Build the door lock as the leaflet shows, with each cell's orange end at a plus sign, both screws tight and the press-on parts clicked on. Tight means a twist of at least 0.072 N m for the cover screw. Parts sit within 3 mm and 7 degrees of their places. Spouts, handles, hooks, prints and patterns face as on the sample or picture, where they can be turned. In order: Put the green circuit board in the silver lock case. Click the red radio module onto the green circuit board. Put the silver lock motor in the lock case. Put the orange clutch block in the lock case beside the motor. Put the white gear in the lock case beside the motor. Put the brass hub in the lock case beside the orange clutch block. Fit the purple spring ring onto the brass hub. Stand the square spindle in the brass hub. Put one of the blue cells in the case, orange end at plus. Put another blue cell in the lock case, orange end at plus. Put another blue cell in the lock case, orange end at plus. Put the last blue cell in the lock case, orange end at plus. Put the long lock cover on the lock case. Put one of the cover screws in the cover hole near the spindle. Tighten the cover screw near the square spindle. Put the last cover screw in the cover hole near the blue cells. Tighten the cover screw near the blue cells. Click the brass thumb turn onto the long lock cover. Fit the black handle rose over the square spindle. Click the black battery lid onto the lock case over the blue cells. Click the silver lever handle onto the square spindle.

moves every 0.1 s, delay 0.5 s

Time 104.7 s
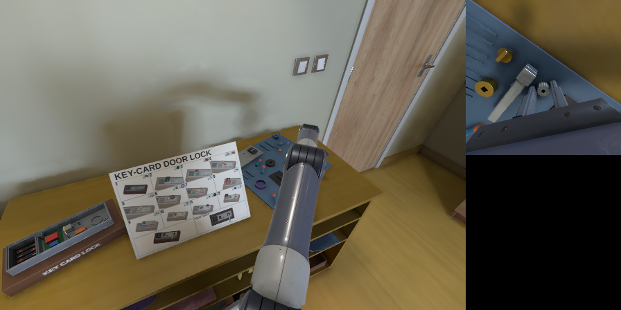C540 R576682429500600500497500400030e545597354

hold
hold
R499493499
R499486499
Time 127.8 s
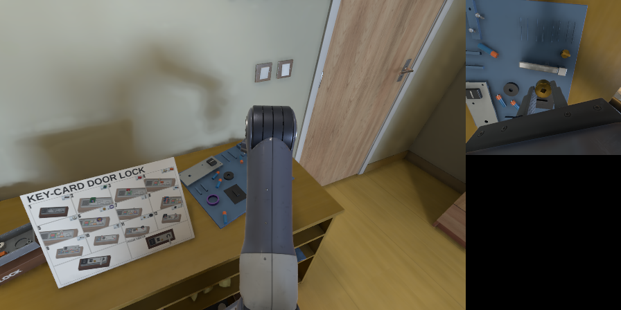C540 R520657413500600501586500448031e516559338

R471482461499496501500
R470482461499496501500
R468483462499496500500
R465485463499496500500
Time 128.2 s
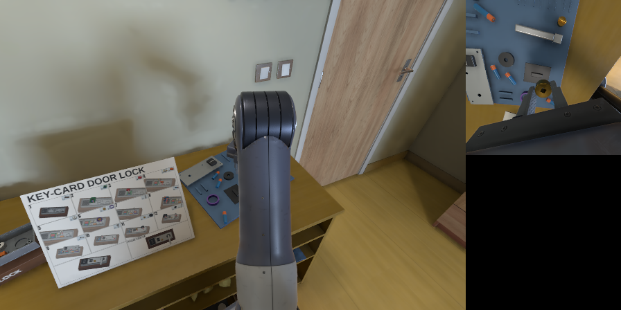C540 R508651399501600500588500453031e511550328

R462488467500496500500
R460490469500496501500
R457493471499496501500
R456495474499496500500
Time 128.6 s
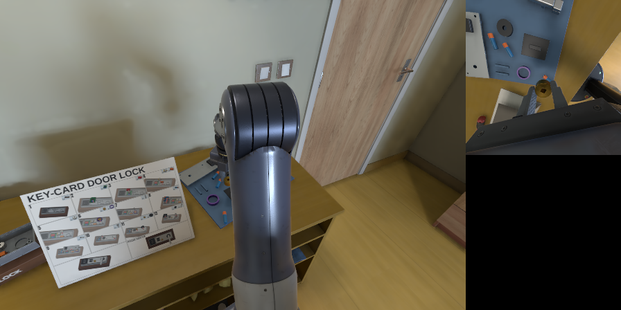C540 R492642380500600500591500459031e506539309

R455497477500496500500
R454498479500496501500
R452499480500496501500
R453500480500497501500
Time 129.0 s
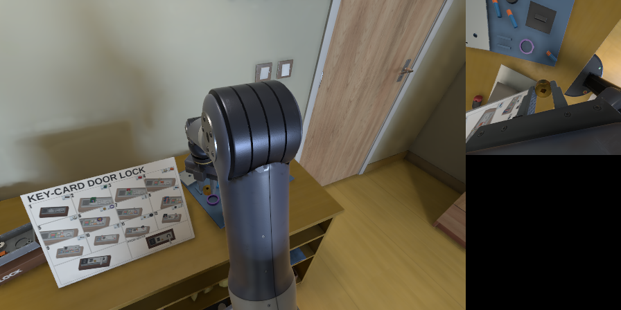C540 R474638366500600500594500465031e502535300

R453500479499497500500
R454499480499497500500
R459499482500498501500
R468499485500499501500
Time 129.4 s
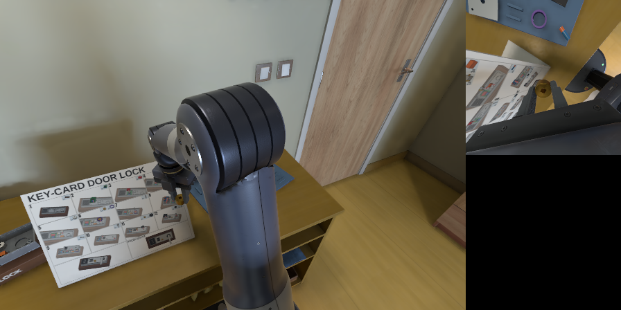C540 R454637357500600500596500471031e496536297

R482499492500499501500
R495499498
hold
hold
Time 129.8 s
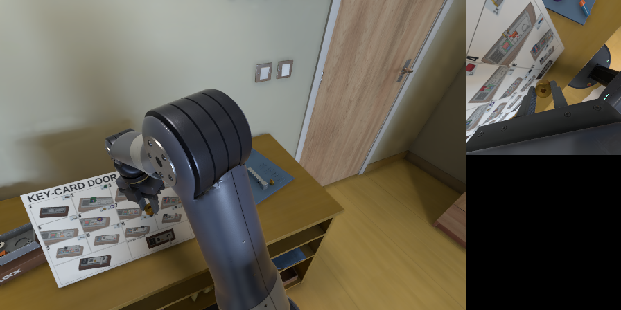C540 R436637349501600500597499474031e489537297

hold
hold
R502500501
hold
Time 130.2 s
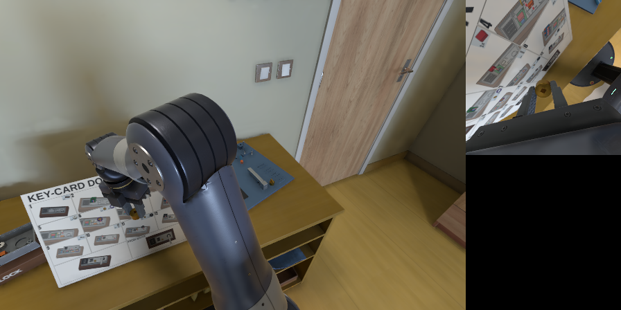C540 R429637346500600500597500475031e485539297

hold
R501499500
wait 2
B501505500
B503514500
B504525500
B506534500
B508542500
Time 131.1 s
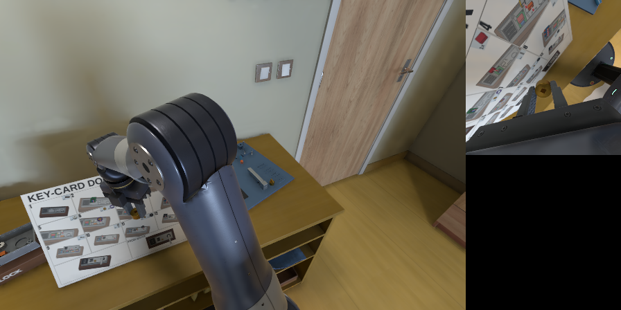C540 R429637347500600500597500475031e485539297

B509550500
B510555500
B510560500
B511564500
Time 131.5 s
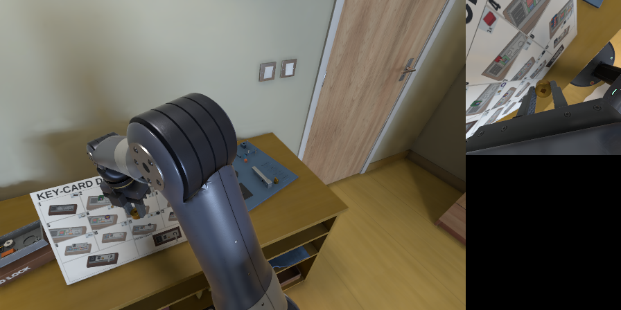C540 R429637347500600500597500475031e485539297

B512566501
B512566501
B512565500
B511562500
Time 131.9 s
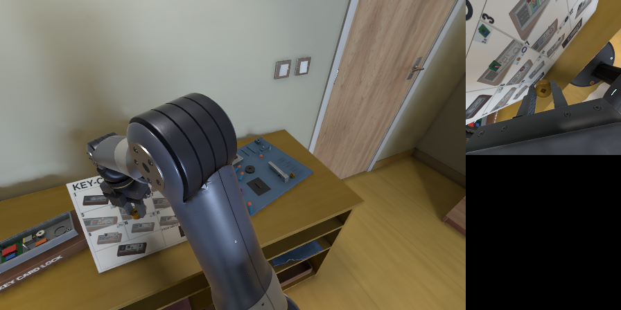C540 R429637347500600500597500475031e485539297

B510557500
B509551500
B508545500
B507536500
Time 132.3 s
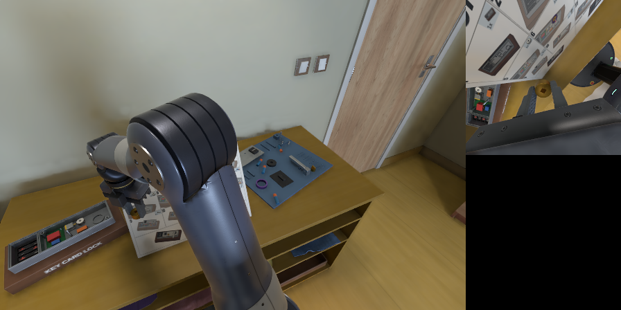C540 R429637347500600500597500475031e485539297

B505528500
B503518500
B501508500
hold
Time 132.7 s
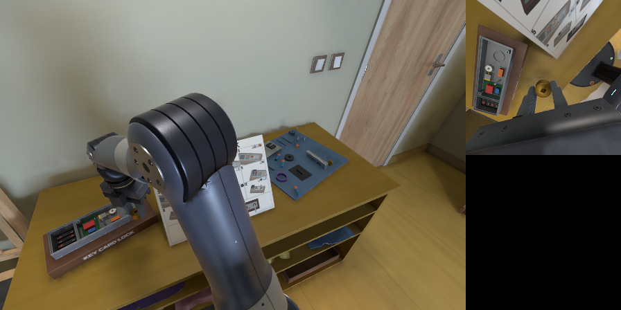C540 R429637347500600500597500475031e486539298

hold
hold
hold
R496503506
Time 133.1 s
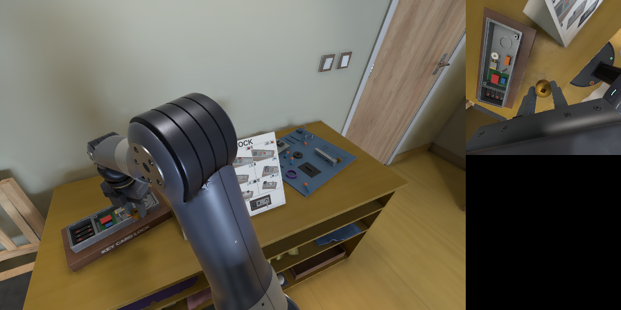C540 R429637347500600500597500475031e486539298

R491508513500499500500
R484515522500498500500
R478519530500497500500
R476522536500496500500
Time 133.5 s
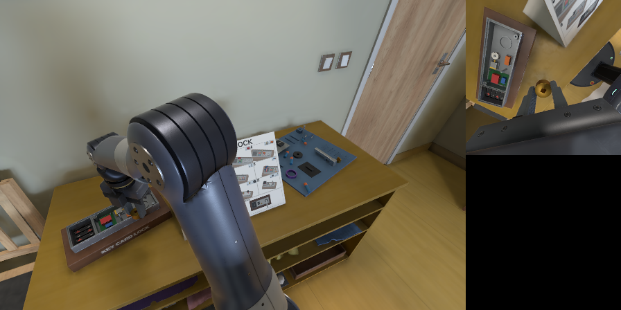C540 R429637347500600500597500475031e485539297

R476524540500496501500
R483523542500496501500
R491522544501496501500
R499524537501497501500
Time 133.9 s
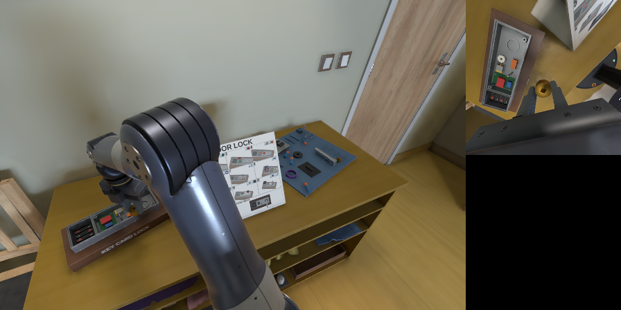C540 R422643356500600499598500478031e477545306

R503526525500498500500
R503523513
R502517504
R501507500
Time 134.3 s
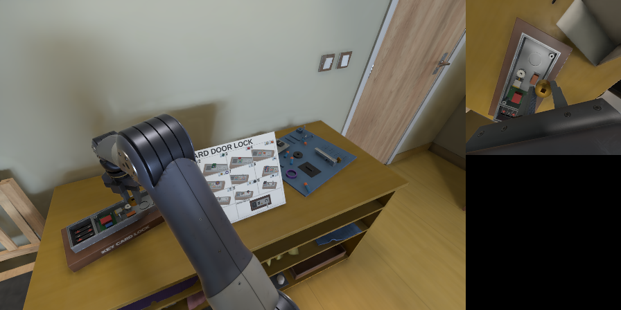C540 R414654375500600499599500484031e468559320

R501501499
hold
hold
hold
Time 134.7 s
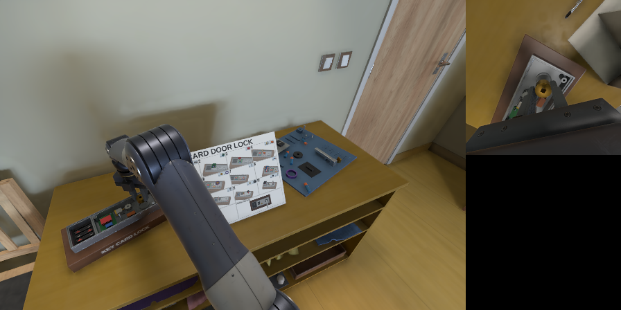C540 R415664382500600499599500486031e465566325

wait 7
R501501499
R502504499
R502506499501499501500
R501506500
R501506500500500500500
R501506500
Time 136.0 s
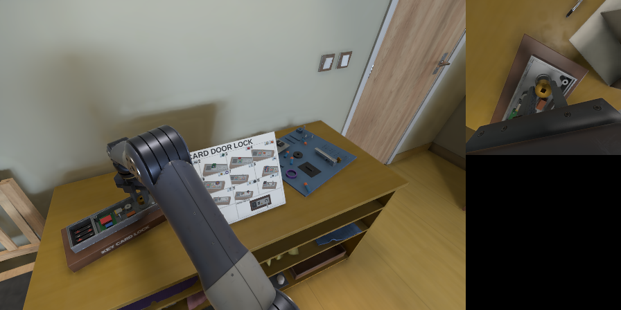C540 R415665382500600499599500486031e465567326

R501506499
R501505499
hold
hold
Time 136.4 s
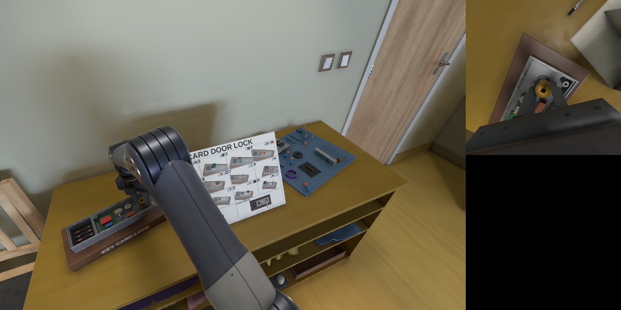C540 R415668381499600500599501487031e465567326

R501501500500500500510
R501501500500500500507
hold
R501499499
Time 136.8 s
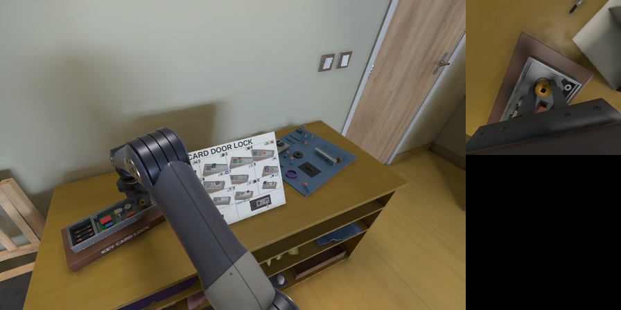C540 R415671381500600500599500487031e464569327

hold
hold
R501493499
R501486499
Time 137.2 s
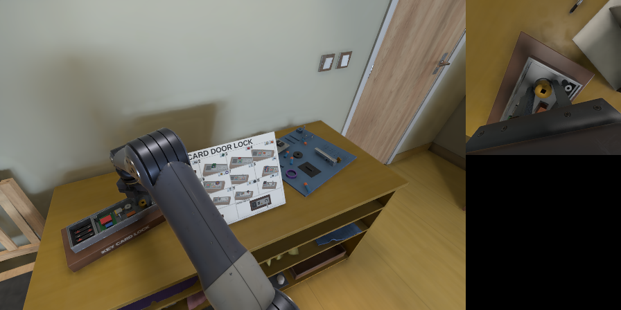C540 R415671381500600499599500487038e464569327

R501476499500501500500
R501469496500502500500
R502471480500503500500
R506479463500505500500
R515488455500507500500
R525495455500508500500
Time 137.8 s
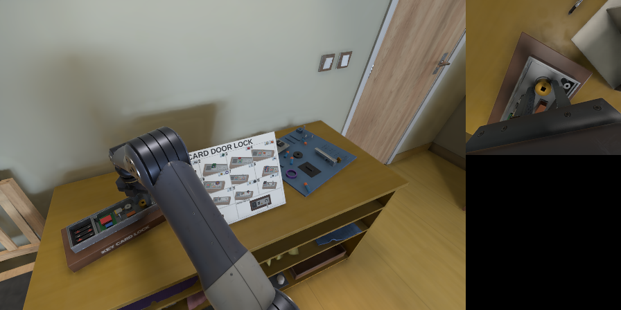C540 R415668381500600500599500487038e464567326

R532499456500508500500
R537499459500508500500
R542499466499508500500
R547499473499509500500
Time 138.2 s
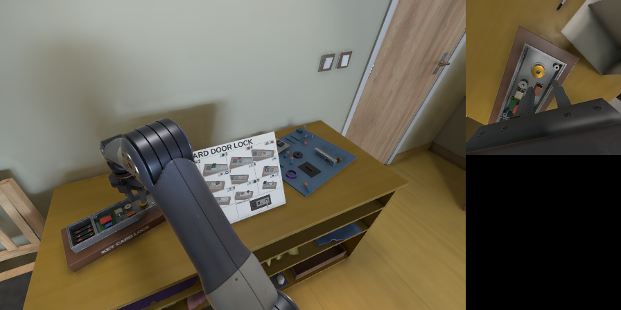C540 R416657373500600500598500482038e468558319

R551500485500509500500
R553500497500509499500
R553500508499510499500
R552499515499510500500
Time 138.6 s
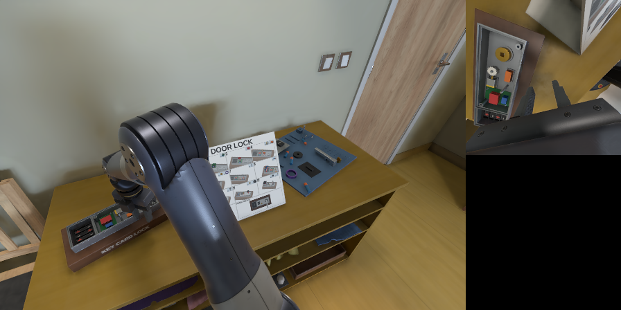C540 R430656352499600500595501468038e480543305

R550499520500510500500
R550499522500511499500
R550500522500511499500
R550500523500510499500
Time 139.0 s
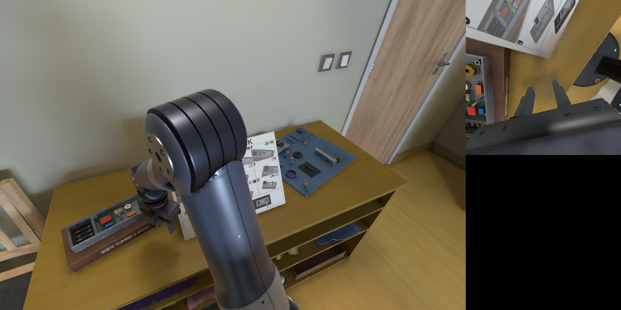C540 R452656347499600500589501455038e492537300

R549500522501510499500
R549500522501511499500
R549500523500511500500
R550500523500511500500
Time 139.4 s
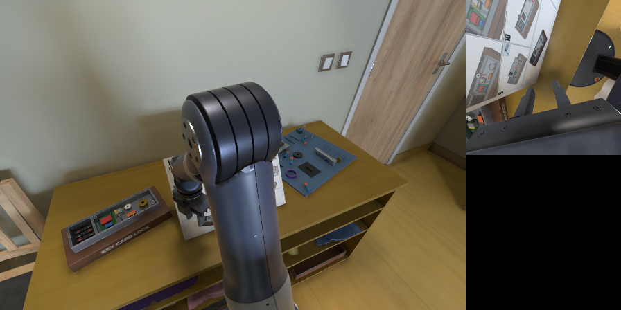C540 R475656355499600499581500441038e501536302

R550499523500511499500
R550499522500511499500
R550500523500511499500
R550500522500511499500
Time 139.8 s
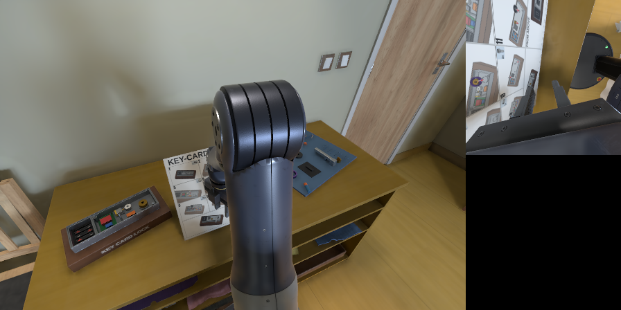C540 R497656364499600500570500429038e508537307

R549500522501511499500
R549500522501511499500
R550500523500511500500
R550500522500510500500
